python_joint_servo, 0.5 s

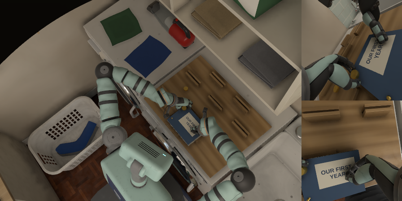R joints 120 37 -99 100 -78 66 -63, 424 91 911, -41 67 -62, 32 -53 -79, 0, tips 13 33 104, 18 41 105, 4 37 103. L joints 109 88 -99 135 79 -56 73, 462 209 912, -1 0 -100, -90 43 1, 28, tips 13 -19 104, 20 -60 105, 6 -60 105. Torso joints 168. Base. Camera 144 -268 2485, 13 36 -92, 78 -61 -13
right.servo_j([2.094, 0.640, -1.724, 1.742, -1.363, 1.154, -1.107])
right.gripper.move(0.000)
right.move_thumb(0.013, 0.033, 0.104)
right.move_index(0.018, 0.041, 0.105)
right.move_middle(0.004, 0.037, 0.103)
left.servo_j([1.907, 1.531, -1.727, 2.353, 1.378, -0.971, 1.276])
left.gripper.move(0.028)
left.move_thumb(0.013, -0.019, 0.104)
left.move_index(0.020, -0.060, 0.105)
left.move_middle(0.006, -0.060, 0.105)
torso.move(0.168)
base.move(0.000, 0.000, 0.000)

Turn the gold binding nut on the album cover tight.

right.servo_j([2.088, 0.641, -1.723, 1.744, -1.363, 1.146, -1.105])
right.move_thumb(0.013, 0.036, 0.103)
right.move_index(0.017, 0.039, 0.104)
right.move_middle(0.003, 0.041, 0.105)
left.servo_j([2.122, 1.156, -1.866, 2.316, 1.756, -1.803, 2.818])
left.gripper.move(0.022)
left.move_thumb(0.013, -0.024, 0.104)
left.move_index(0.020, -0.057, 0.105)
left.move_middle(0.006, -0.056, 0.105)
